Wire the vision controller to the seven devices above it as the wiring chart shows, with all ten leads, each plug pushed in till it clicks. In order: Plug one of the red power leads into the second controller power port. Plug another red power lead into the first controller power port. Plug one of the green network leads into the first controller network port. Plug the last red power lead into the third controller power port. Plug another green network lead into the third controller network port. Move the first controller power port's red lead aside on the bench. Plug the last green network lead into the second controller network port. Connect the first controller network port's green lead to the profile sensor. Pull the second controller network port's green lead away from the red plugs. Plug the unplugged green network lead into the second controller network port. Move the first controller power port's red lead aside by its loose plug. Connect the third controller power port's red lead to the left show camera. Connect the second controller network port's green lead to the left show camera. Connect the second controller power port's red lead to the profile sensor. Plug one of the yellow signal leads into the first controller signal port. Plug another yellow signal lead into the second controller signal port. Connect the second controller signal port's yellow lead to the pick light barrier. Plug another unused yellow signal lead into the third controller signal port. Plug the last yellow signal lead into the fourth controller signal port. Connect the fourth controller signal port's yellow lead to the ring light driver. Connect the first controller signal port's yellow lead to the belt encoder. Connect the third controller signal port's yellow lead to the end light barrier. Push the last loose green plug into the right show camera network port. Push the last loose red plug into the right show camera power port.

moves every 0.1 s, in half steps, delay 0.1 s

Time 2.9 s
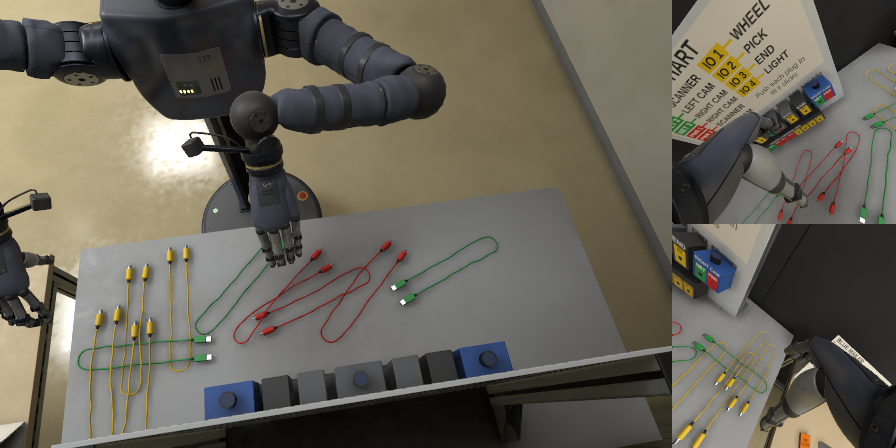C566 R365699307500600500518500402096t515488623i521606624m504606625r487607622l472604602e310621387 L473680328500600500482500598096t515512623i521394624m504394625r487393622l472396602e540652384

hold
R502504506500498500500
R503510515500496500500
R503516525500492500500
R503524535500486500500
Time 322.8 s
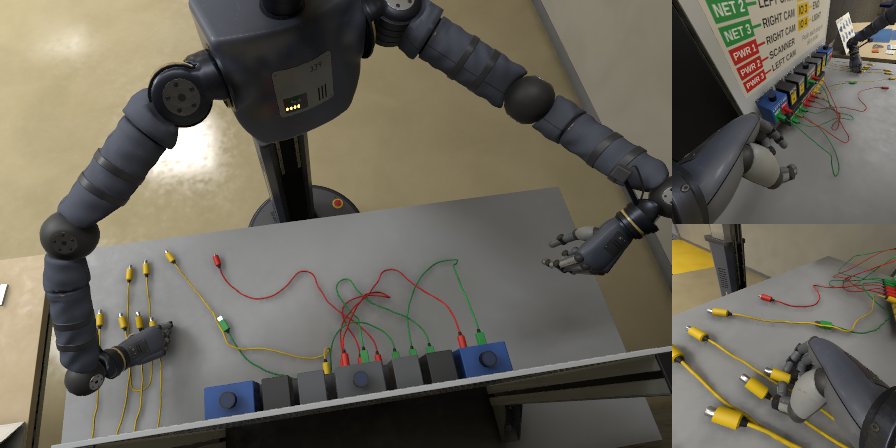C566 R387778302484591539593501538005t518531606i518560608m506544574r490540566l479539560e379684329 L612704326460588524550500586016t515475625i515431625m506457574r490460566l479461560e601673397

Rt500507497i501493496m500500498r500500498l500500498
Rt501512495i502489493m500500497r500500497
Rt501512495i503487493m500500497r500500497l501500497
R501500502m500500497r500500497
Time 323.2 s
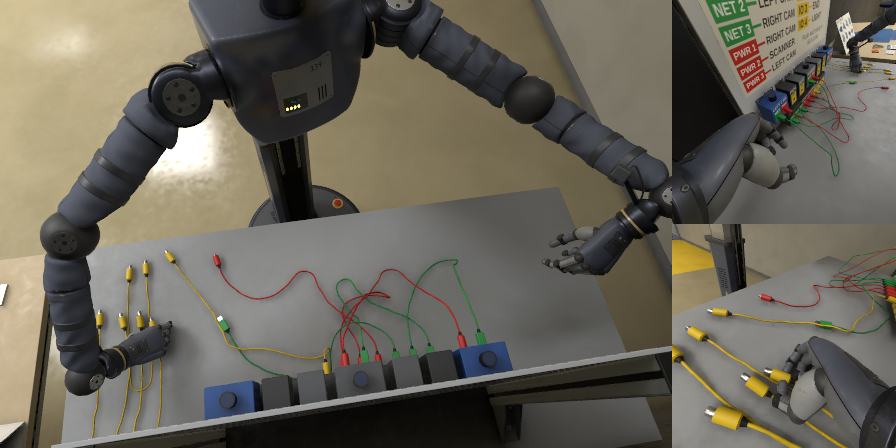C566 R387778302484591539593501538003t518533605i519558607m506544572r490540564l479539558e379685329 L612704326460588524550500586016t515475625i515431625m506457574r490460566l479461560e601673397

R501492502m500500497r500500497l501501497
R501482502t501512494i494489494m500500497r500500497
R500472500t503513493m500500497r500500497l500500498
R500462500i495489494m500500497r500500497l500500498
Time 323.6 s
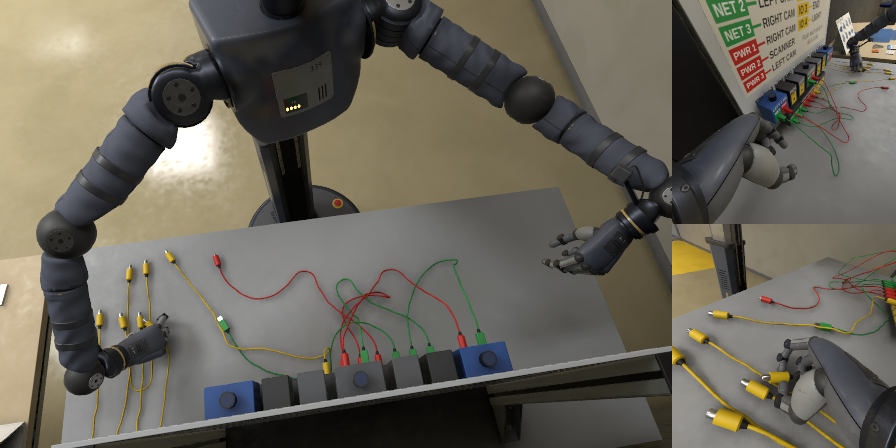C566 R388775303484591539593500538002t516534607i523557608m506544568r490540560l479540554e377681330 L612704326460588524550500586016t515475625i515431625m506457574r490460566l479461560e601673397

R500452500
R501456502i501487492m500500497r500501498l500501498
R501478502
R500496500
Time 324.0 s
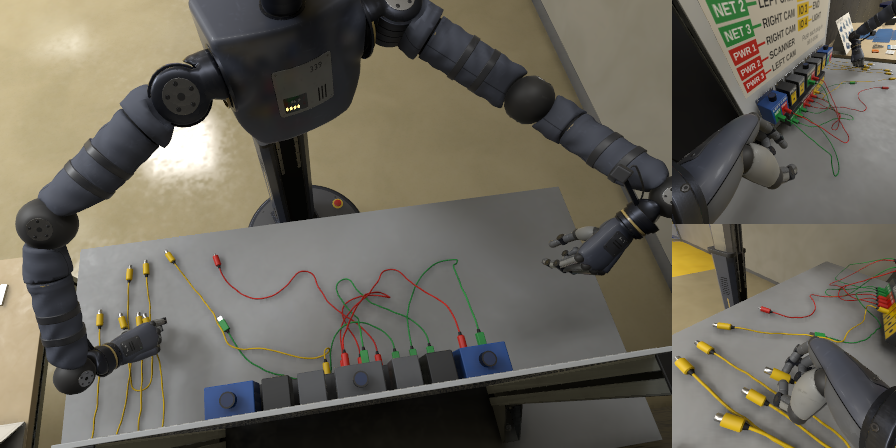C566 R388767303484591539592501538002t518534606i523558609m506544565r490541558l479540552e372675332 L612704326460588524550500586016t515475625i515431625m506457574r490460566l479461560e601673397

Rm500501498r499501499l500501499
hold
hold
R510508503500502500500t504513492r500501499
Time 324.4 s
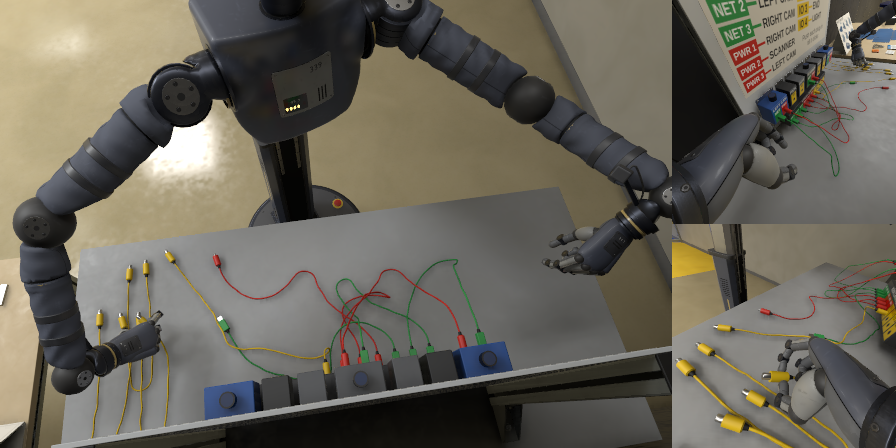C566 R388767302484591539593500538002t516534607i526557608m506545562r490542557l478542551e372676331 L612704326460588524550500586016t515475625i515431625m506457574r490460566l479461560e601673397

R520518507500504500500e505504494
R529528509500506500500
R530532508499506498500t505513492i495487492r500501500
R525534507500506497500
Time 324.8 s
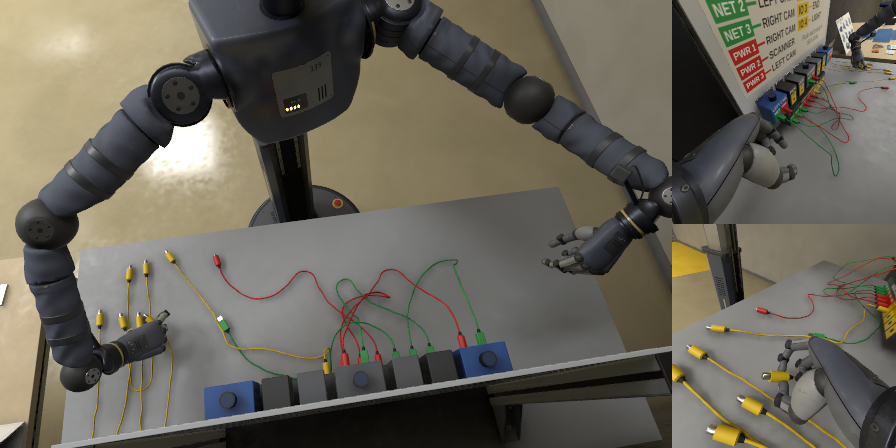C566 R391770304485591539594500535002t516534607i526557608m506545562r490542556l478542551e374677331 L612704326460588524550500586016t515475625i515431625m506457574r490460566l479461560e601673397

R512530503500506500500
R504524502500504500500t503513493i501487493
R500516500t502511494i502489494
R500510500t501505498i501495498
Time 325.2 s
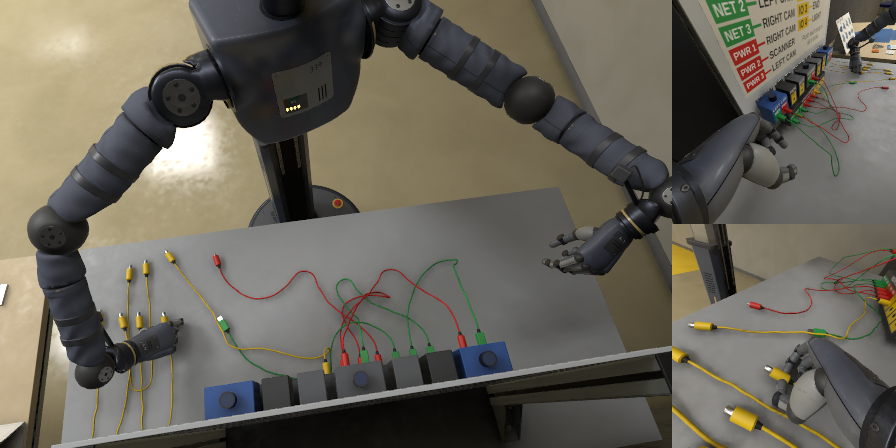C566 R395777305487591540595499531002t519534606i518558609m506545562r490543556l478542551e376682330 L612704326460588524550500586016t515475625i515431625m506457574r490460566l479461560e601673397

Rt499500500i500501500
Rt499498500i500502500
Rt499496500i500503499
Rt500495501i500503499
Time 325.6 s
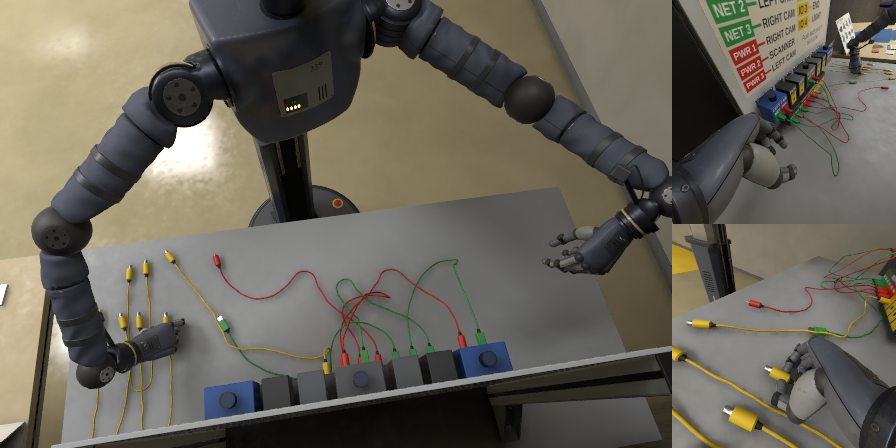C566 R395778305487591540595499531004t520533606i518560609m506545562r490543556l478542551e377682330 L612704326460588524550500586016t515475625i515431625m506457574r490460566l479461560e601673397

Rt498492500i499508499m500499504r500498503l500499503
Rt498496500i499506500m500499506r500497504
Rm500500506r500498506l501498506
Rt499501500m500500506
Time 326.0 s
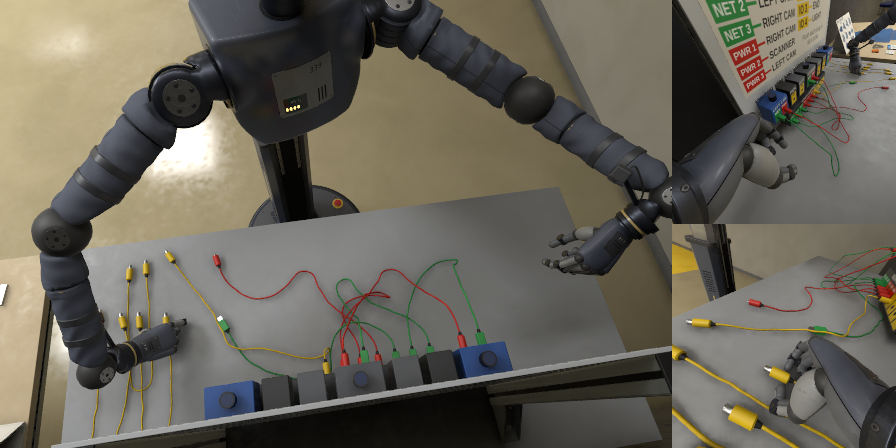C566 R395778305487591540595499532015t518525606i517567608m506544567r490540560l478540554e377682330 L612704326460588524550500586016t515475625i515431625m506457574r490460566l479461560e601673397

Rm500500506r500499503l500500503
R500500500r500500502l500500502
Rr500500502l500500502
Rm500500501r500500502
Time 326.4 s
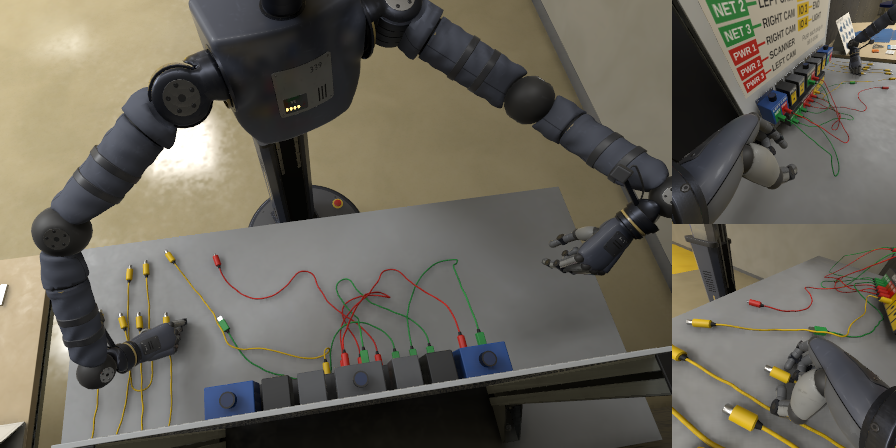C566 R395778305487591540595499532015t517526606i517568608m506544573r490540564l478540558e377682330 L612704326460588524550500586016t515475625i515431625m506457574r490460566l479461560e601673397

Rr500500502
hold
hold
R500500500500502500500
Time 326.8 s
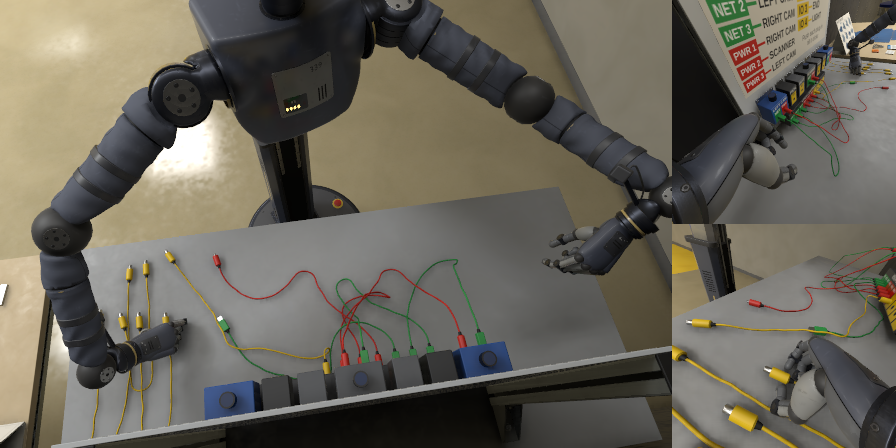C566 R395778305487591540595499532014t517526606i517568608m506544574r490540566l478539559e377682330 L612704326460588524550500586016t515475625i515431625m506457574r490460566l479461560e601673397

R500502503500508500500
R498502504501512502500
R498502504501510502500
R500502503500504500500
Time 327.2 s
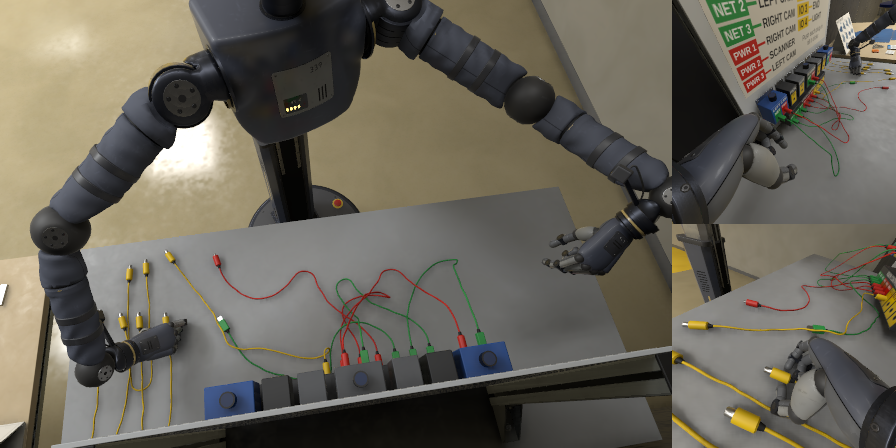C566 R395778305489590541597500526014t517526606i517568608m506544574r490540566l478539559e376682331 L612704326460588524550500586016t515475625i515431625m506457574r490460566l479461560e601673397

hold
Rt500504500i500496500
Rt501505500i501495500
Ri501495500
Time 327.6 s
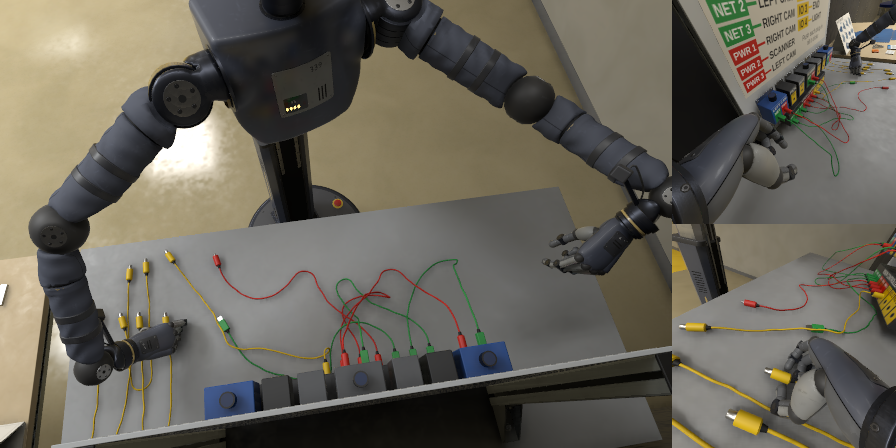C566 R395779305489590541597500525014t517527606i517567608m506544574r490540566l478539559e375682331 L612704326460588524550500586016t515475625i515431625m506457574r490460566l479461560e601673397

Rt500503500i501495500
Ri500495500
Rt499502500i500495500
Rt499503500i500495500
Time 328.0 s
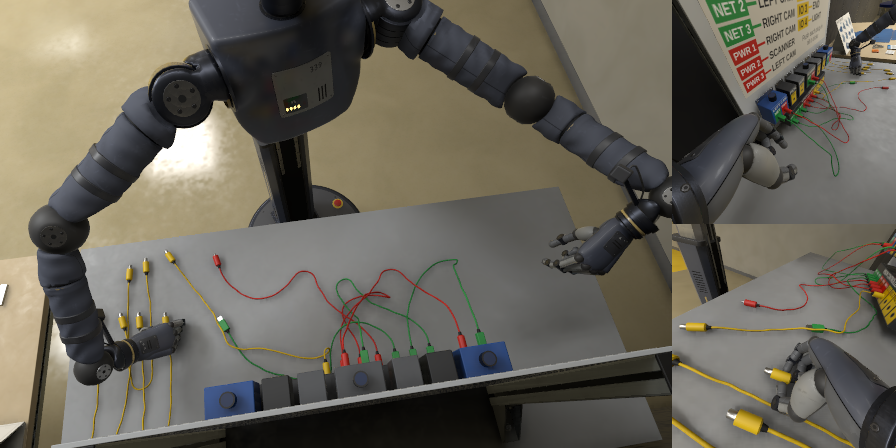C566 R395779305489590541597500525006t518531607i518560608m506544574r490540566l478539559e375682331 L612704326460588524550500586016t515475625i515431625m506457574r490460566l479461560e601673397

Rt500502499i501497499
Rt501508497i502492496m500500498r500501498l500500498
Rt501513494i502488493m500500497r500500497l501500497
R500500500t500509496i501491495m500500497r500500497
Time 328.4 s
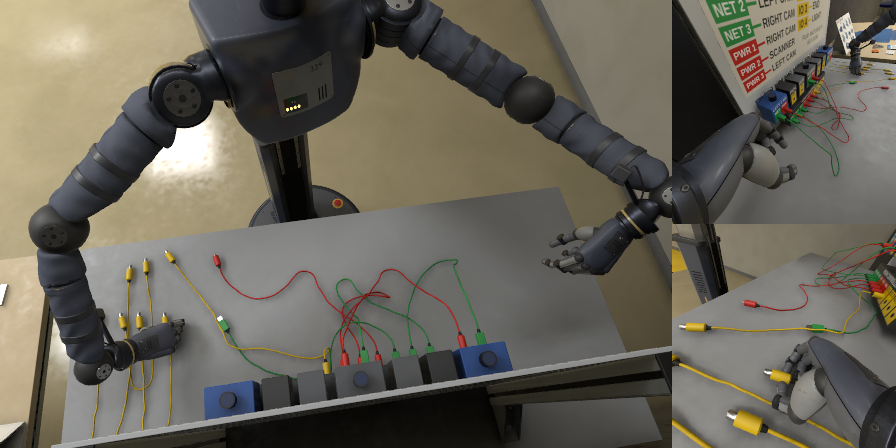C566 R395779305489590541597500525003t518532606i519558608m506544573r490540565l478539558e375682331 L612704326460588524550500586016t515475625i515431625m506457574r490460566l479461560e601673397

R500492500i502492496m500500497r500500497l501501498
R500484500t500506497i501494497m500500497r500500497l501500498
R500474500m500500497r500500497l500500498
R500466500m500500497r500500497l500500498
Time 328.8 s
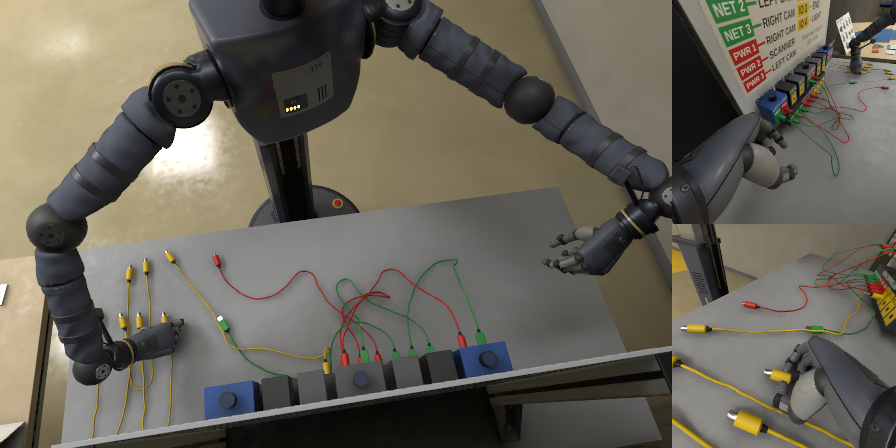C566 R395777305489590541597500525003t517533606i519558608m506544569r490540562l479540555e374680331 L612704326460588524550500586016t515475625i515431625m506457574r490460566l479461560e601673397

R500456500m500500497l500500498
R500452500m500500497r500501497l500501498
R500468500
Rm500501498l500501498
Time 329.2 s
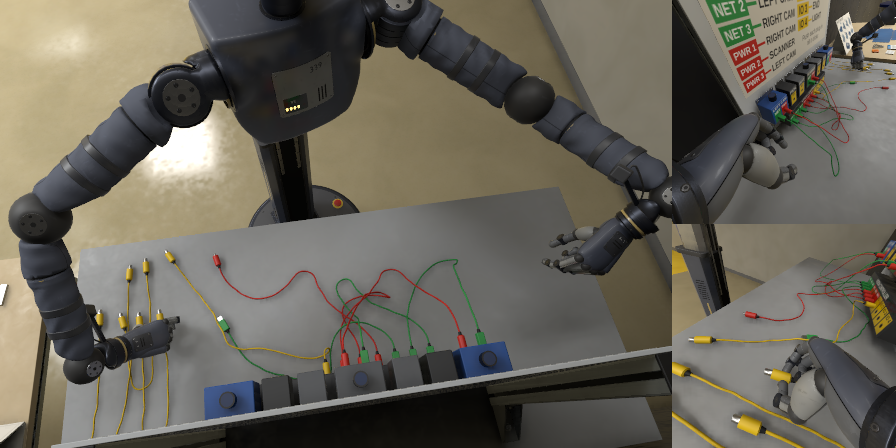C566 R395767305489591541597500525003t517533606i518558608m506544565r490541558l479540552e370673334 L612704326460588524550500586016t515475625i515431625m506457574r490460566l479461560e601673397

Rm500501498r499501499
R500500500
hold
Rr500502499l500501500
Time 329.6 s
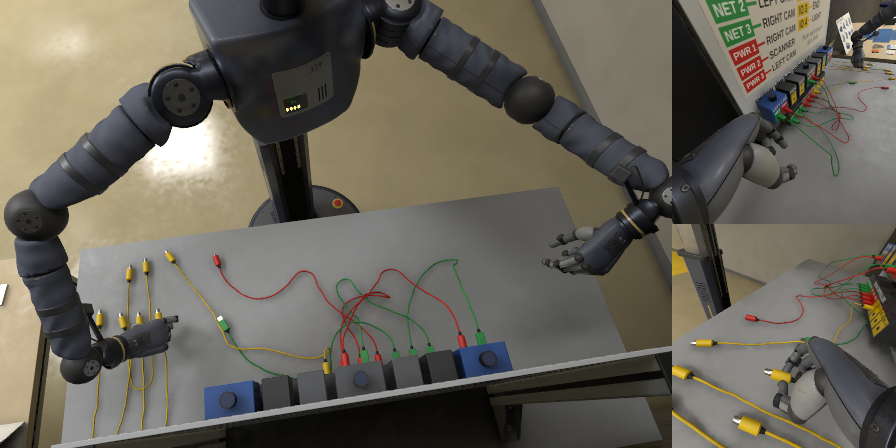C566 R395767305489590541597500525003t517533606i518558608m506545563r490542557l478541551e370673334 L612704326460588524550500586016t515475625i515431625m506457574r490460566l479461560e601673397

R504494505500502500500
R514480509499506498500
R523468515497514500500
R527462520496526501500
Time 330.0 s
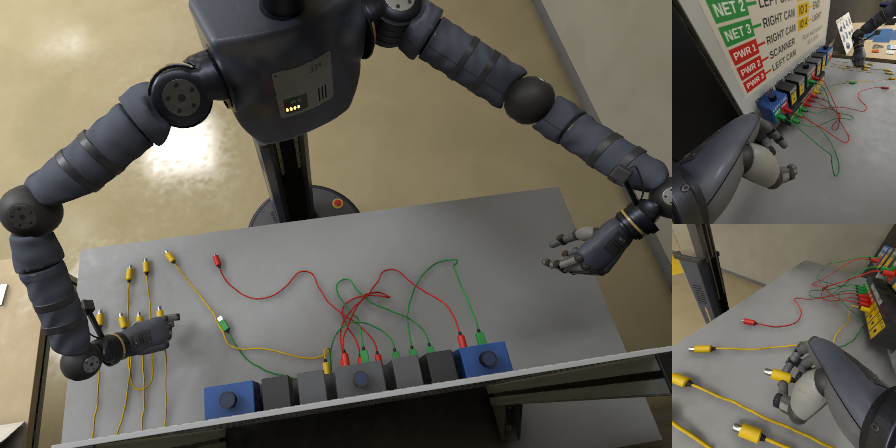C566 R397764306491591541598500522003t517533606i518558608m506545563r490543556l478542551e368671335 L612704326460588524550500586016t515475625i515431625m506457574r490460566l479461560e601673397

R525460521494536499500
R523464518494538499500t501507497i502492496
R523468515493538500500t501508496i502490495
R523470515494538502500t501507497i502491496
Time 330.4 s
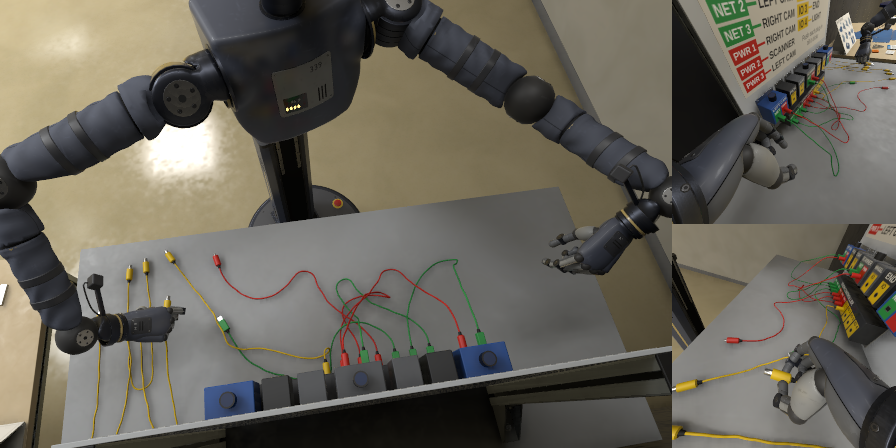C566 R403756310501592538600501496003t517533606i519558608m506545563r490543556l478542551e361660342 L612704326460588524550500586016t515475625i515431625m506457574r490460566l479461560e601673397

R525468514497538502500t501508496i501491495
R528468514497538502500t501505497i501493497
R529470513500538503500e486462535
R531470512501538504500
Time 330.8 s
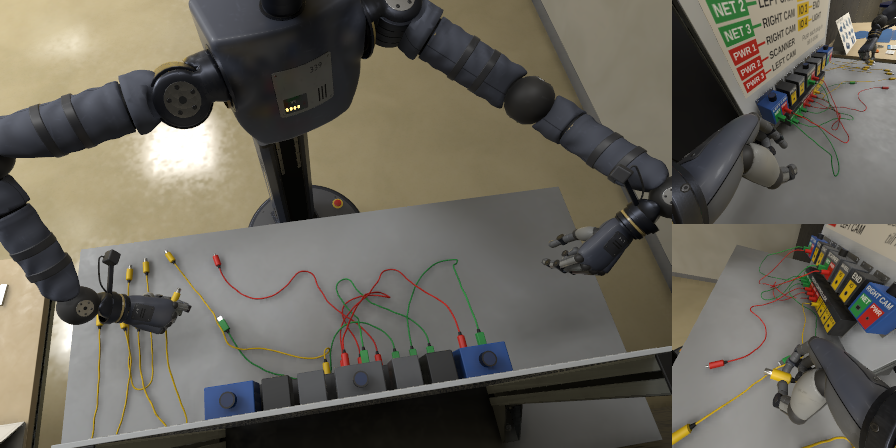C566 R409749313509594534594503467003t518533607i518558608m506545563r490543556l478542551e357649350 L612704326460588524550500586016t515475625i515431625m506457574r490460566l479461560e601673397

R536472506504536505500
R538478502506536505500
R542484494508536504500t500507497i501492496
R543490488510536503500t500505497i501493496
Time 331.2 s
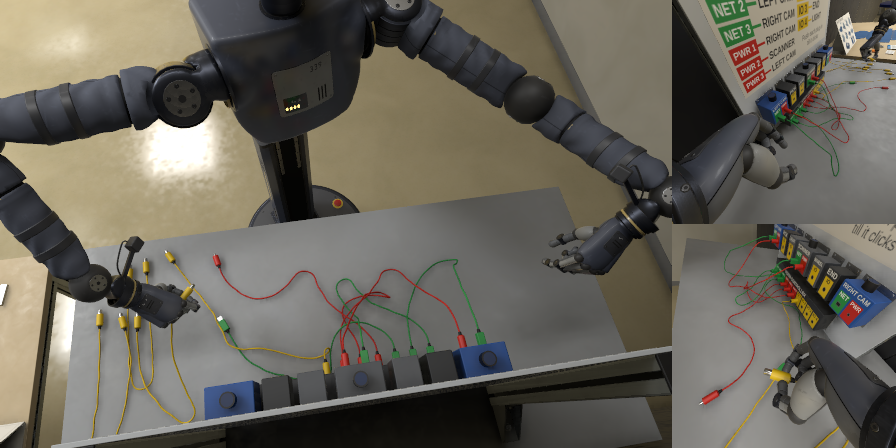C566 R418744314515593534581508442003t518533606i519558609m506545563r490543556l478542551e356642354 L612704326460588524550500586016t515475625i515431625m506457574r490460566l479461560e601673397

R544494485512536503500
R541500482514536502500
R540504480514536499500
R539506479516534498500
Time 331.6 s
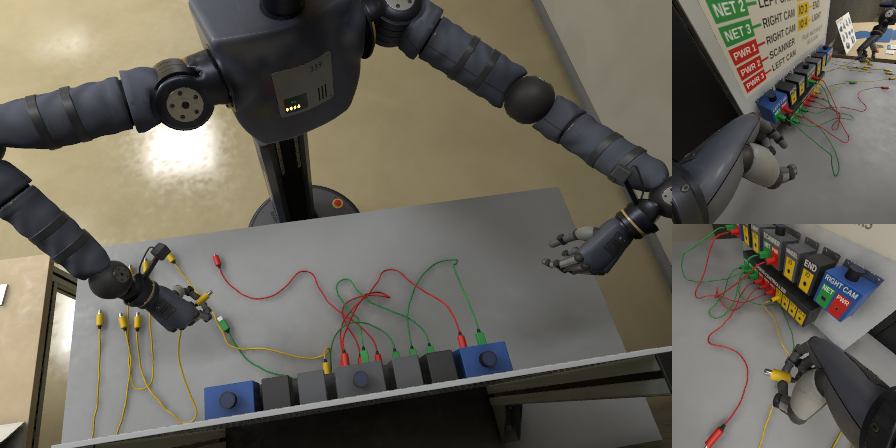C566 R428743310524589538560517422003t517533606i519558608m506545563r490543556l478542551e358642349 L612704326460588524550500586016t515475625i515431625m506457574r490460566l479461560e601673397

R537508476518534497500
R534510475516534495500
R532512476516534495500
R531514478515536494500
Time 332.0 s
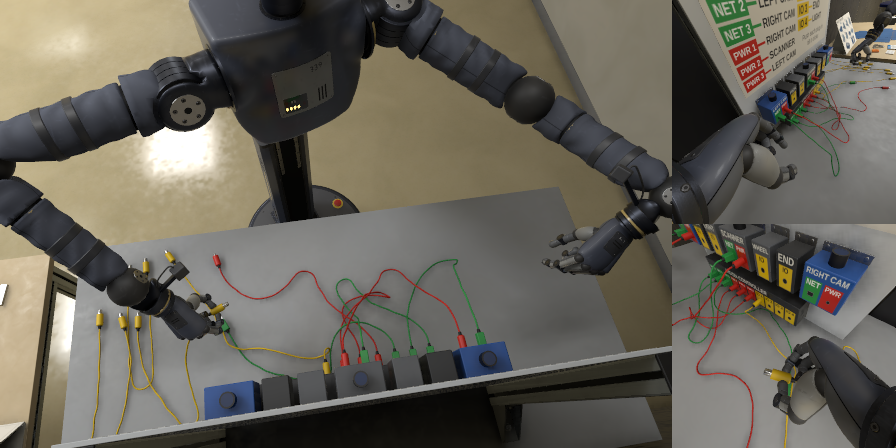C566 R436745306535584541542525413003t517533606i519558608m506545563r490543556l478542551e359647345 L612704326460588524550500586016t515475625i515431625m506457574r490460566l479461560e601673397

R529514476514536492500
R528514477514534492500
R529514479514536492500
R529512479513536491500
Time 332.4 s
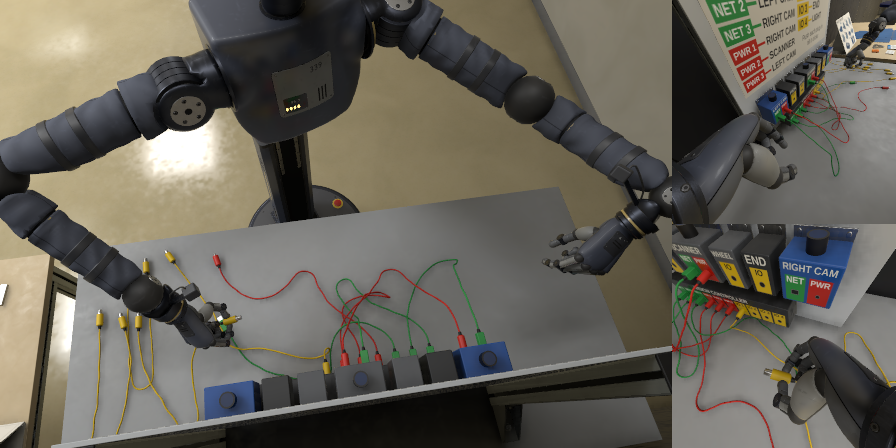C566 R444748300552576539517535408003t517533606i519558608m506545563r490543556l478542551e361658343 L612704326460588524550500586016t515475625i515431625m506457574r490460566l479461560e601673397

R529512482510536490500
R527514483510536493500
R528514484510538493500
R528512484508538494500
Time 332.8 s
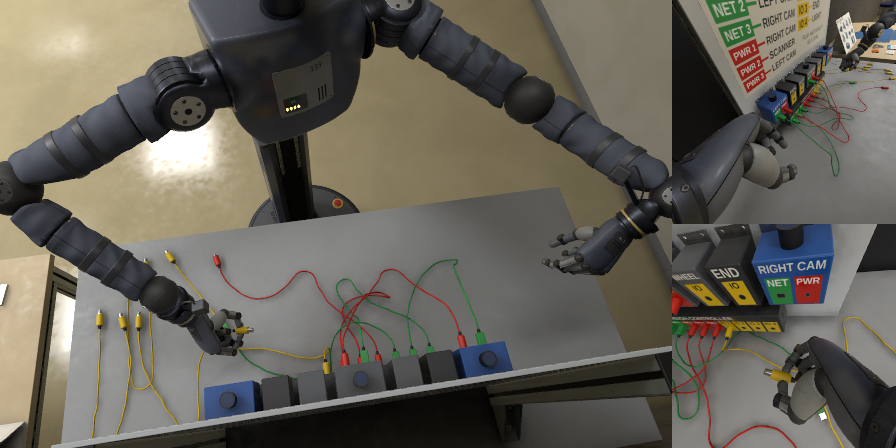C566 R450751296565570530497541409003t517533606i519558608m506545563r490543556l478542551e362664342 L612704326460588524550500586016t515475625i515431625m506457574r490460566l479461560e601673397

R531510485508538497500
R529512486508538497500
R529510486508538497500
R529510489506538498500
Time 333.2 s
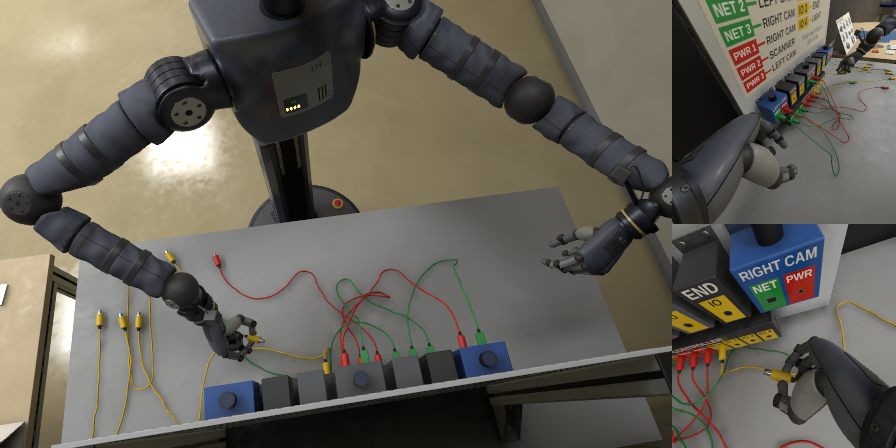C566 R458753292574566512471547417003t517533606i519558608m506545563r490543556l478542551e365678342 L612704326460588524550500586016t515475625i515431625m506457574r490460566l479461560e601673397

R530510490507538500500
R531508492508538501500
R533508491508536501500
R531508492508536501500
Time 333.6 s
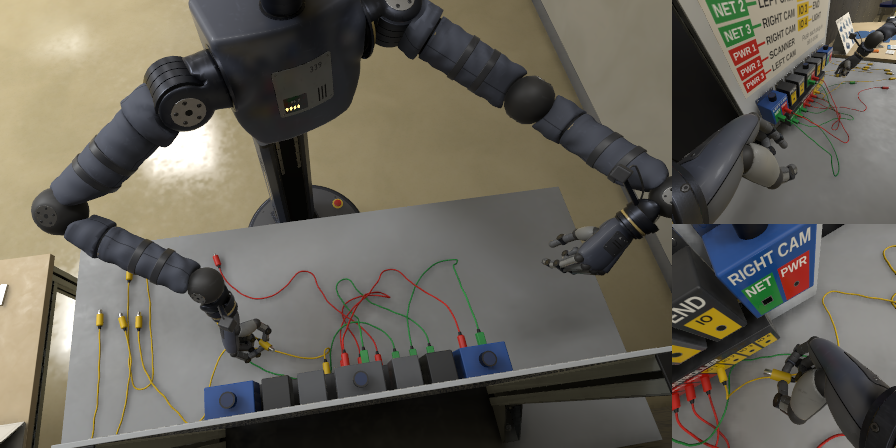C566 R463755289575566496451551429003t517533606i519558608m506545563r490543556l478542551e369688343 L612704326460588524550500586016t515475625i515431625m506457574r490460566l479461560e601673397

R530508493510538503500
R532506496510538503500
R533506498510536503500
R533506498510536503500
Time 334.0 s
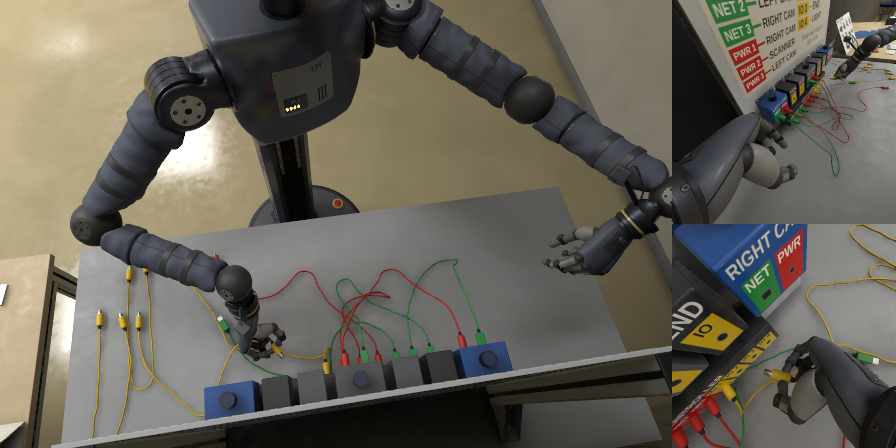C566 R470757287570568480433555450003t517533606i519558608m506545563r490543556l478542551e379702343 L612704326460588524550500586016t515475625i515431625m506457574r490460566l479461560e601673397

R534506500511536505500
R534506500512534503500e579562509
R536506498513534501500e591570523
R540510498513536501500t501506497i501492496e602566527
